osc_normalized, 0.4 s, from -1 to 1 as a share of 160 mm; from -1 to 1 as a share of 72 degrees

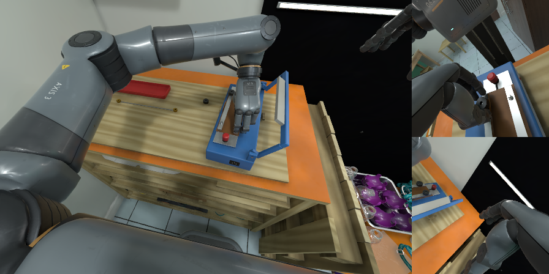R 522 -303 320, 0 0 -100, 97 26 0, 96, tips 17 -13 122, 29 106 123, 6 107 125, -18 107 121. L 472 -20 113, 0 -1 -100, 98 20 0, 27, tips 17 -25 123, 25 -69 125, 6 -69 124, -13 -40 67. Base. Camera 123 15 481, 59 12 -80, 19 -98 0

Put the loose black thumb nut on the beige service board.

[0.000, 0.000, 0.000, 0.000, 0.000, 0.000, -1.00, 0.000, 0.000, 0.000, 0.000, 0.000, 0.000, 0.000, 0.000, 0.000, 0.000, 0.000, 0.000, 0.000, 0.000, 0.000, 0.000, 0.000, 0.000, 0.67, -0.001, -0.031, 0.000, -0.005, 0.047, 0.001, 0.000, 0.033, 0.003, 0.000, 0.000, 0.000, 0.000, 0.000, 0.000]
